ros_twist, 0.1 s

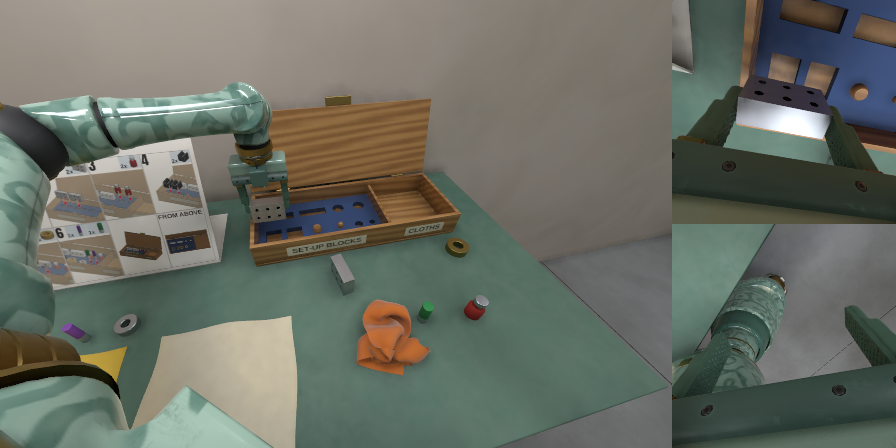R 298 -285 1107, 0 0 -100, 0 -100 0, 110. L 487 375 990, -2 1 -100, 61 -79 -2, 76. Base. Head 26 43. Camera 154 37 1346, 66 32 -68, 43 -90 0

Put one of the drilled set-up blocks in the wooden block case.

right_twist: {linear: {x: 0.000, y: 0.000, z: 0.000}, angular: {x: 0.00, y: 0.00, z: 0.00}}
right_gripper: {position: 0.110}
left_twist: {linear: {x: 0.020, y: -0.003, z: -0.002}, angular: {x: 0.00, y: 0.00, z: 0.00}}
left_gripper: {position: 0.066}
cmd_vel: {linear: {x: 0.000, y: 0.000}, angular: {z: 0.00}}
head: {pan: 0.00, tilt: 0.00}
